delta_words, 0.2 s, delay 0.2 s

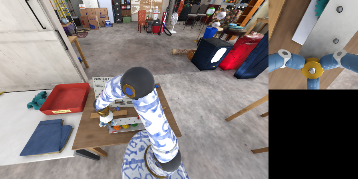R -187 673 280, 1 100 1, 12 1 -99, 25, tips 0 -22 132, 18 9 132, -17 10 131. Base. Camera 778, 0 73 68, 100 0 0

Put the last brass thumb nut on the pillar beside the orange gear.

R left 1 down 2 cw 46 close 15t500506497i492497496m508496496 B500500500
